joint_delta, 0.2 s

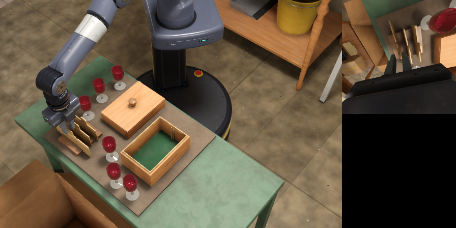R joints 44 67 38 0 75 -82, 522 -445 106, -1 0 -100, -62 78 0, 18. Torso joints 503. Base. Camera 1408 -242 1260, -60 9 -79, 18 98 -2

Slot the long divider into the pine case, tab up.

R500512506500481500500 B500500500
